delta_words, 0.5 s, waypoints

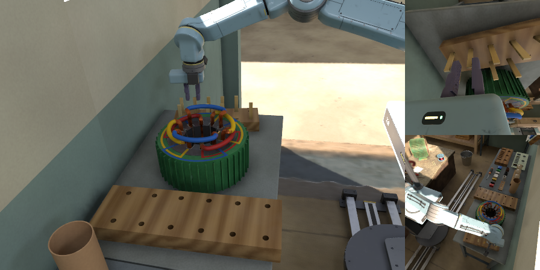R -56 468 950, -1 100 1, 100 1 -9, 22. Base. Camera 561, -4 55 84, 100 8 0

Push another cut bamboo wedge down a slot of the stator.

R tipaway 0 close 21 B500501500
